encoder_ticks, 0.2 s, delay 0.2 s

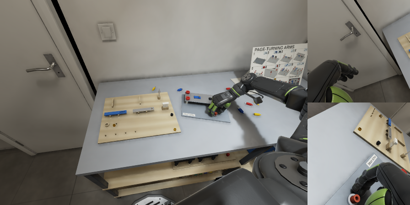R joints 64 80 -86 62 135 -75 -104, 370 -534 30, -2 1 -100, 30 95 0, 26, tips 14 27 125, 24 67 126, 6 67 126, -10 39 62, -22 40 56. L joints -2 120 34 125 105 -70 50, 377 272 376, 0 0 -100, -100 0 0, 96, tips 15 12 123, 21 -106 124, 4 -106 125, -13 -107 122, -28 -104 102. Torso joints 405. Base. Head -23 46. Camera 95 -33 575, 64 -27 -72, -39 -92 0
2774,2961,1066,2755,3585,1192,865,26,14,27,125,24,67,126,6,67,126,-10,39,62,-22,40,56,2030,3414,2432,3467,3241,1250,2620,96,15,12,123,21,-106,124,4,-106,125,-13,-107,122,-28,-104,102,405,0,0,2048,1787,2568

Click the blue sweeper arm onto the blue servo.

2802,3003,1088,2870,3554,1258,1014,27,15,26,125,24,67,126,6,68,126,-10,39,64,-22,40,58,2029,3414,2432,3467,3241,1250,2620,96,15,12,123,21,-106,124,4,-106,125,-13,-107,122,-28,-104,102,405,0,0,2048,1787,2568
